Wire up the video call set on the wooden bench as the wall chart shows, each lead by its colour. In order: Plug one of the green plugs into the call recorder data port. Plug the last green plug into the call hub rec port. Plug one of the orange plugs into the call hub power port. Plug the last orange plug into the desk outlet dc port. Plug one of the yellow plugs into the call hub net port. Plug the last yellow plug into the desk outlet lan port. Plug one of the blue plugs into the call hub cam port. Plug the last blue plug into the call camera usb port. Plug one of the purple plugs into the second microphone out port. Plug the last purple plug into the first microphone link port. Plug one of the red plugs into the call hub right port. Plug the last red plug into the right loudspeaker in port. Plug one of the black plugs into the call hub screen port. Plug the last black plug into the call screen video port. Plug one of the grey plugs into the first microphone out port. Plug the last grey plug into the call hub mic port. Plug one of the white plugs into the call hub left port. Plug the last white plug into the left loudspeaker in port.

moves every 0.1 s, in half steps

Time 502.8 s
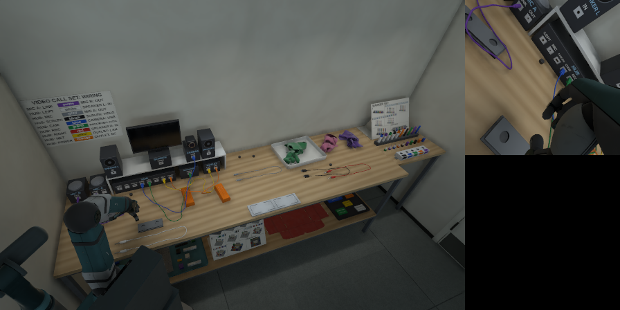C541 R381789456522598497467511594016t517525607i517569608m506544574e386671371

B500500510
B500500522
B500500535
R498500500 B500500545
B500500554
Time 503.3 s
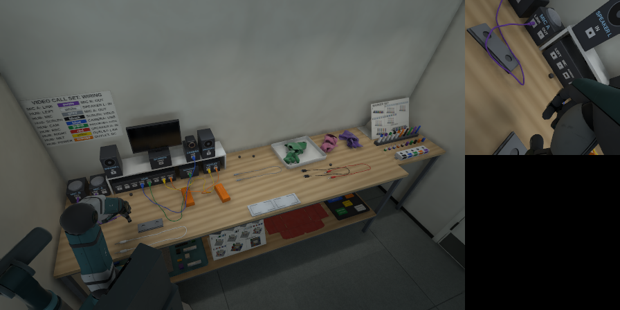C541 R371789454522598499458511590016t517525607i517569608m506544574e384671369

B500500563
B500500570
B500500575
B500500578
B500500580
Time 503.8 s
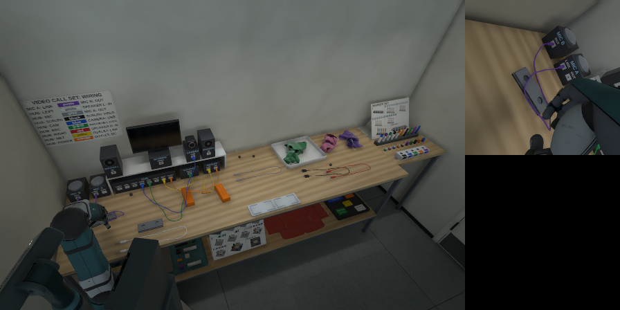C541 R342789441521598505434511575016t517525607i517569608m506544574e379671365

B500500580
B500500579
B500500575
B500500569
B500500563
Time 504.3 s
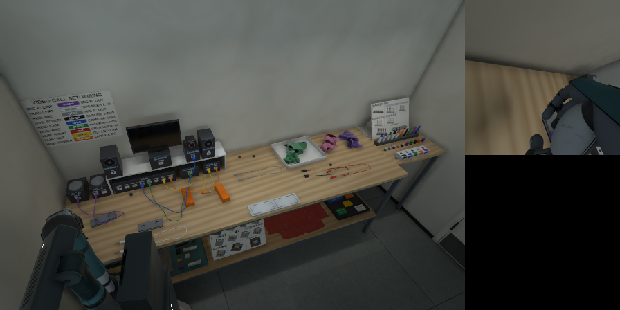C541 R319789422519598510416511554016t517525607i517569608m506544574e376671358

B500500555
B500500546
B500500534
B500500523
R500500500 B500500511
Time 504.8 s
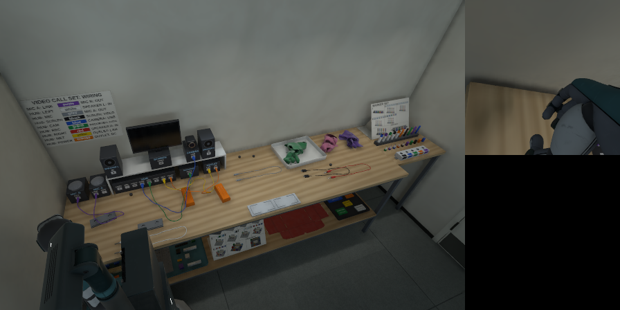C541 R310789411518598513410511542016t517525607i517569608m506544574e375671354

R500500502 B498500503
B494500500
B489500499
B484500500
B479500500
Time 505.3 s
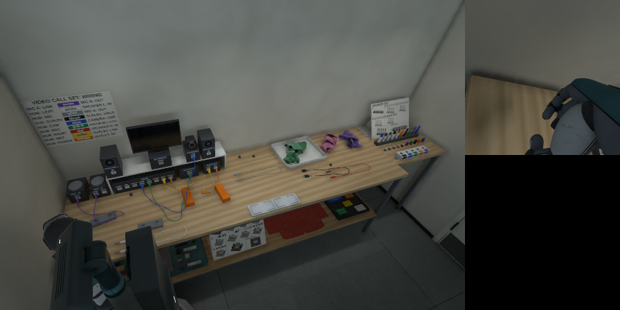C541 R315790412518598513410511542016t517525607i517569608m506544574e379671356

B473500500
B468500500
B463500500
B458500501
B454500501
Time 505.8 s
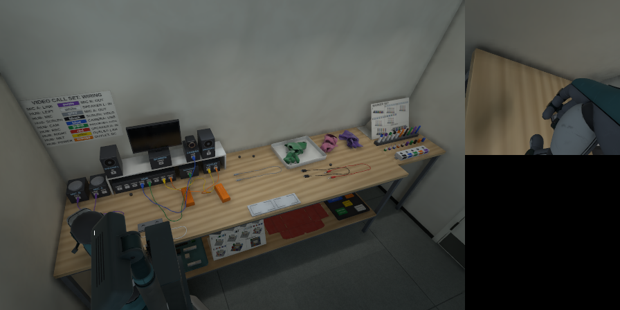C541 R333790419518598513410511542016t517525607i517569608m506544574e395671362

B450500501
B446500500
B442500501
B439500501
B436500501
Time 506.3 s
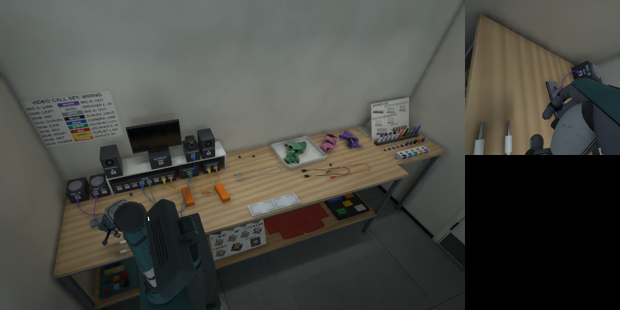C541 R358789427518598513410511542016t517525607i517569608m506544574e423671371

B433500501
B431500501
B429500501
B426500501
B425500501
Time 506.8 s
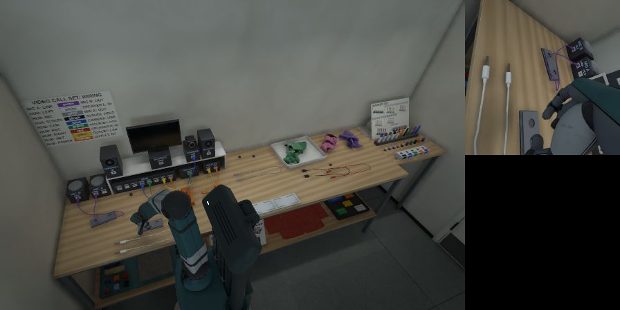C541 R397790441518598513410511541016t517525607i517569608m506544574e458671384

B424500501
B424500501
B423500501
B424500501
B423500501
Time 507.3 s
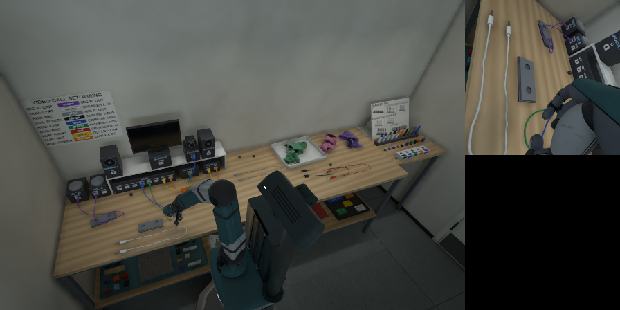C541 R431790453517598513409511541016t517525607i517569608m506544574e496671398

B425500501
B426500501
B429500501
B430500501
B433500501
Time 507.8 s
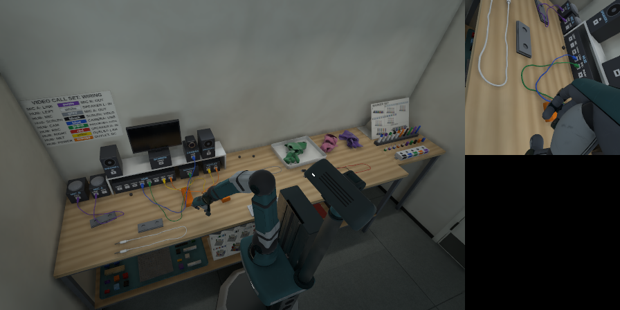C541 R471790468517598513409511541016t517525607i517569608m506544574e532671411

B435500501
B438500501
B441500501
B445500501
B449500501
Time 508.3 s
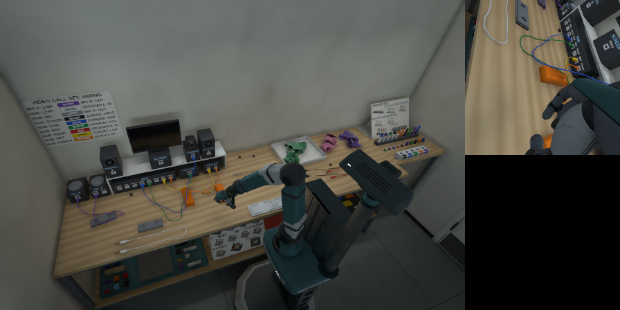C541 R500789478517598513409511540016t517525607i517569608m506544574e563671422

B453500501
B458500501
B462500501
B467500500
B471500500
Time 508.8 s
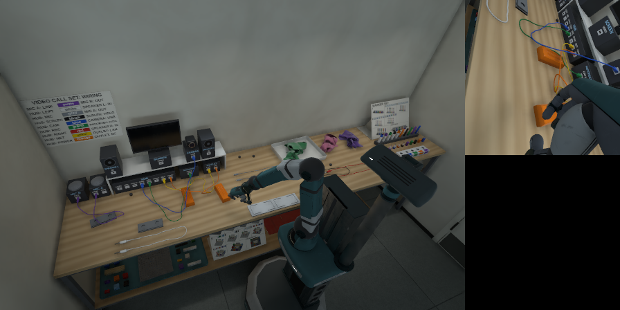C541 R519789485517598513409511540016t517525607i517569608m506544574e583671430

B477500500
B482500500
B488500500
B493500500
B495500500
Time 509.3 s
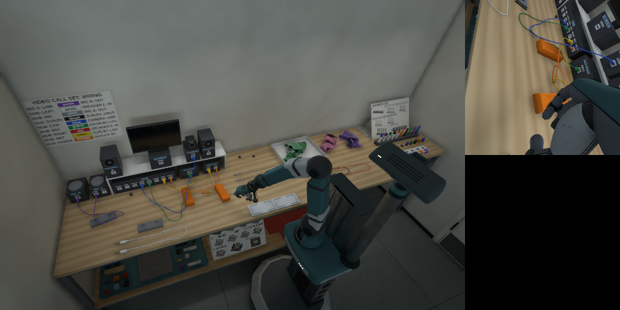C541 R526789488517598513409511540016t517525607i517569608m506544574e591671433

B486500500
B471500499
B459500499
B456500500
B464500500
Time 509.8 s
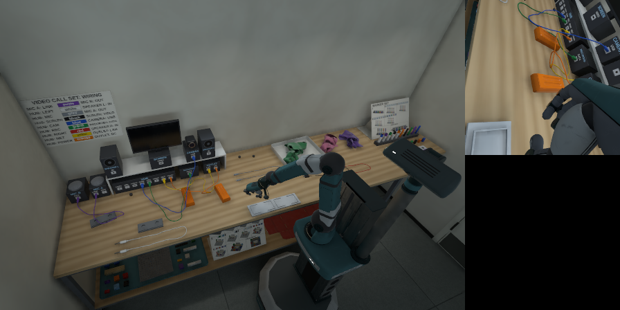C541 R543789494517598513409511540016t517525607i517569608m506544574e606671438

B479500500
hold
B499500500
hold
B497500500
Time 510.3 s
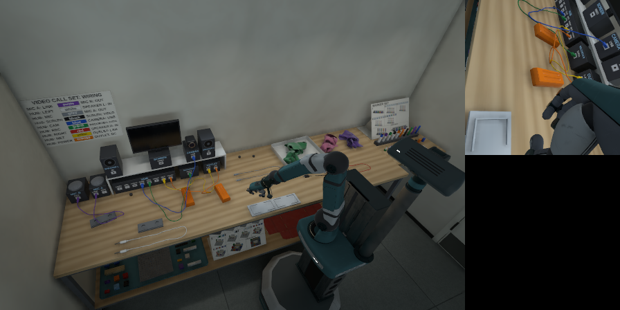C541 R546789495517598513409511540016t517525607i517569608m506544574e611671440

B496500500
B495500500
B495500499
B494500499
B493500500
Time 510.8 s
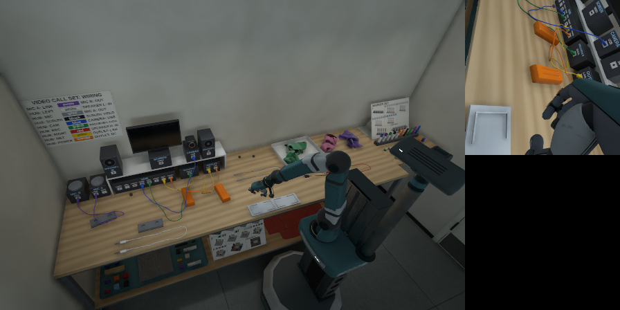C541 R549790496517598513409511540016t517525607i517569608m506544574e614671441

B492500500
B491500500
B491500500
B490500500
B490500500
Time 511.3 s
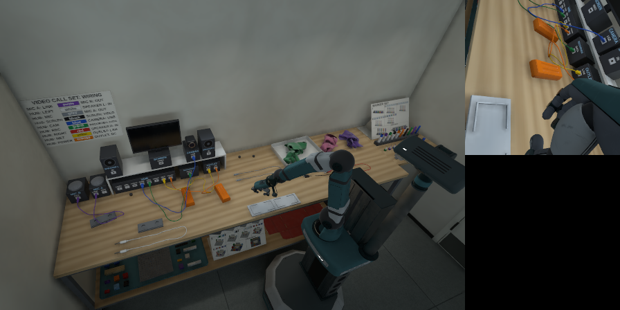C541 R553790498517598513409511540016t517525607i517569608m506544574e618671443

B490500500
B489500500
B489500500
B489500500
B489500500
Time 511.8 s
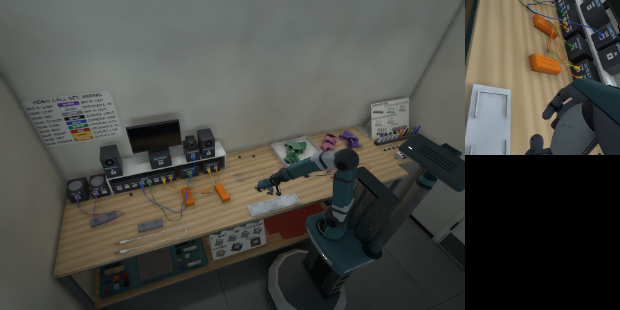C541 R558790500517598513409511540016t517525607i517569608m506544574e623671445

B489500500
B489500500
B489500500
B490500500
B490500500
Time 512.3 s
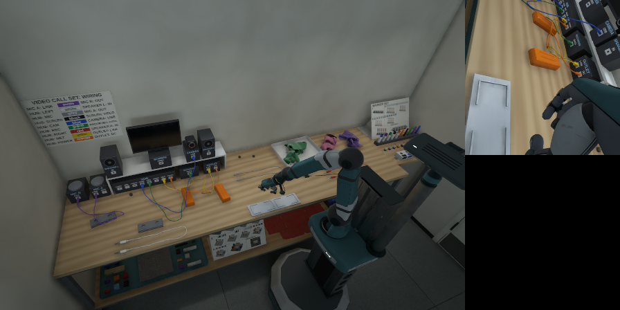C541 R564789502517598513409511540016t517525607i517569608m506544574e629671447

B490500500
B491500500
B492500500
B493500499
B493500499
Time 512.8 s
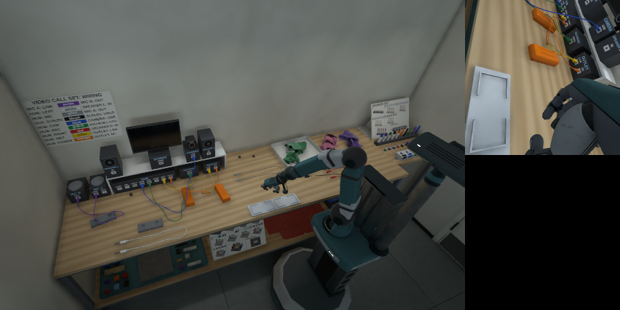C541 R568790504517598513409511540016t517525607i517569608m506544574e633671448

B494500500
B495500500
B496500500
B496500500
hold
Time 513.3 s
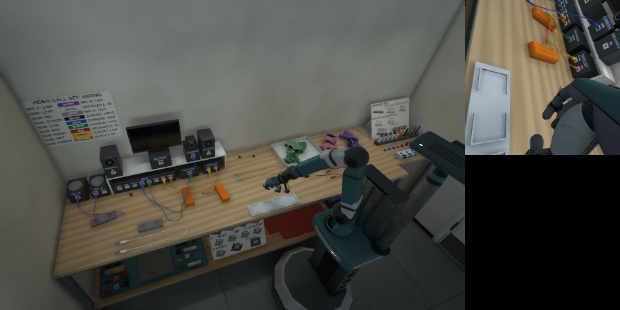C541 R570789505517598513409511540016t517525607i517569608m506544574e635671449

B498500500
hold
hold
hold
hold
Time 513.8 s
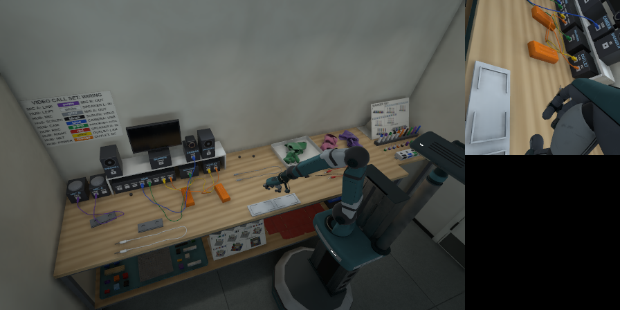C541 R571790505517598513409511541016t517525607i517569608m506544574e636671450

hold
hold
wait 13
B500500496
B500500484
B500500473
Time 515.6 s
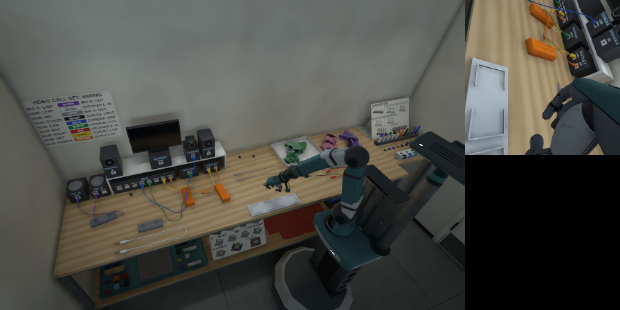C541 R572789507518598513410511543016t517525607i517569608m506544574e636671450

B500500474
B499500487
B496500497
B491500501
B484500501
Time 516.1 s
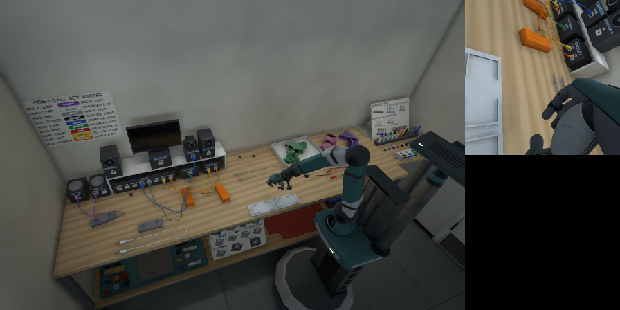C541 R577790511518598512412511546016t517525607i517569608m506544574e638671452

B476500501
B469500501
B463500500
B458500500
B452500500
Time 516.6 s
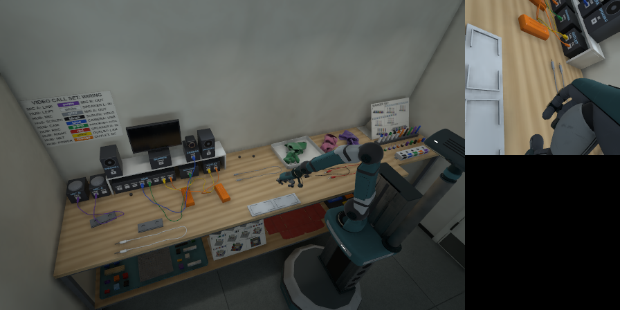C541 R595790517518598512412511546016t517525607i517569608m506544574e654671457

B447500501
B443500500
B439500500
B435500500
B431500501
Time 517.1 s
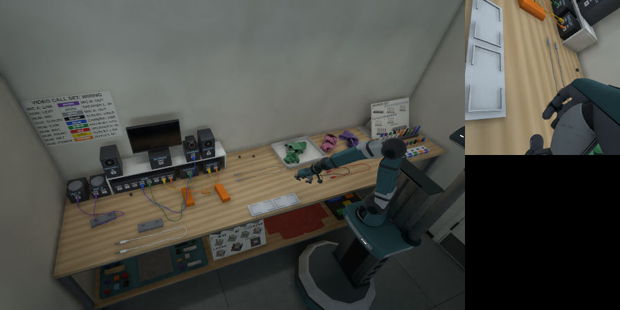C541 R622790525518598512412511546016t517525607i517569608m506544574e684671465

B429500501
B427500500
B426500500
B425500500
B425500500
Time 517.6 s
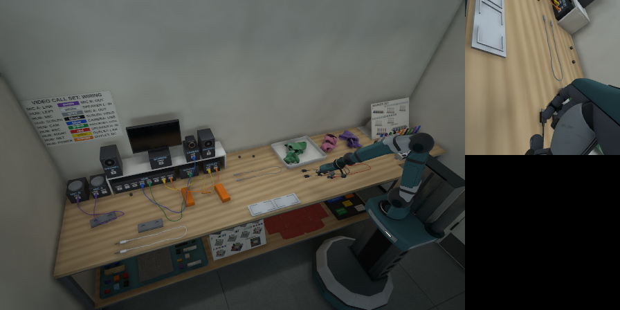C541 R663789537518598512412511546016t517525607i517569608m506544574e721671477

B427500500
B428500501
B429500501
B432500500
B435500500
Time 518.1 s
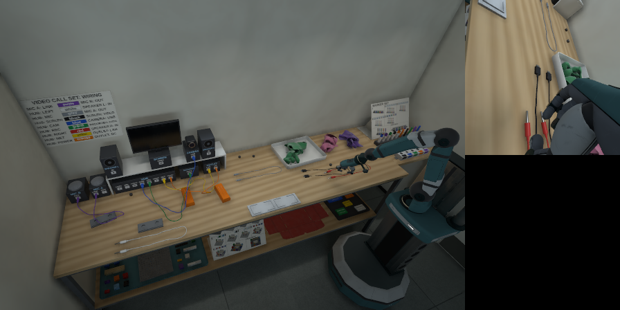C541 R699789548518598512412511546016t517525607i517569608m506544574e758671488

B439500500
B443500500
B448500500
B453500501
B458500501
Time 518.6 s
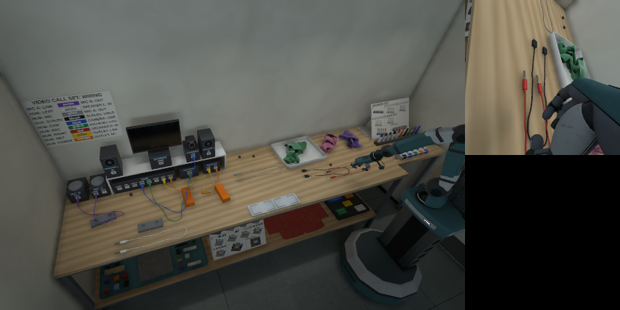C541 R724789555518598512412511546016t517525607i517569608m506544574e786671496

B465500500
B471500500
B478500500
B484500500
B491500500
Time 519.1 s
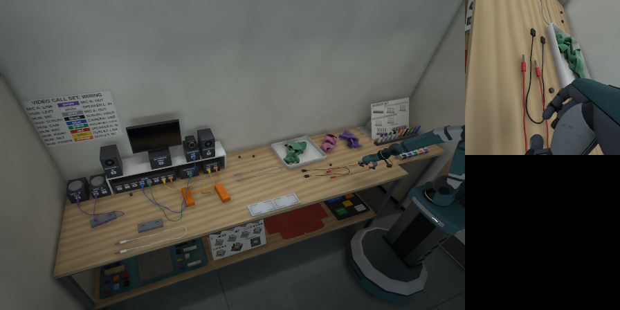C541 R738789560518598512412511546016t517525607i517569608m506544574e799671500

hold
hold
hold
hold
R480506513495514509500
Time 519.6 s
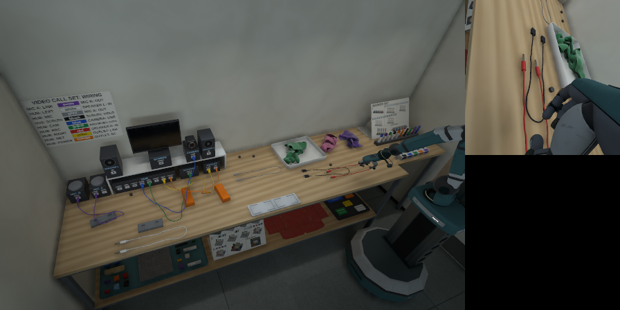C541 R738790560518598512412510547016t517525607i517569608m506544574e800671501

R456514527491530520500
R439524540486542528500
R430526545485548533500
R426526548483550537500
R424528548482550539500
